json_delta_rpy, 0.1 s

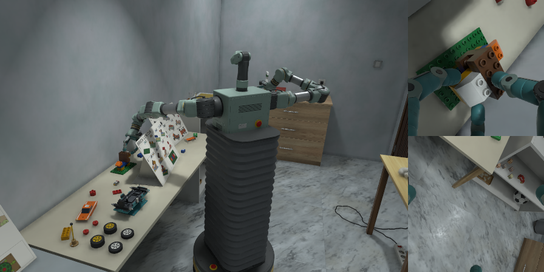R 346 -382 393, 51 30 -81, 70 -69 19, 142, tips 0 -82 147, 71 41 147, -71 41 147. L 487 555 101, -45 49 -75, -52 54 67, 44, tips 0 29 145, 27 -13 146, -28 -13 146. Base. Camera -1285 886 901, 83 -42 -37, -44 -90 2

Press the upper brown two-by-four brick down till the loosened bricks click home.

{"left": {"position": {"x": 0.1, "y": -0.1, "z": 1.7}, "grip": 0.36, "thumb": {"thumb_x": 0.0, "thumb_y": 1.2, "thumb_z": 0.1}, "middle": {"middle_x": -0.7, "middle_y": -0.9, "middle_z": -0.1}}}
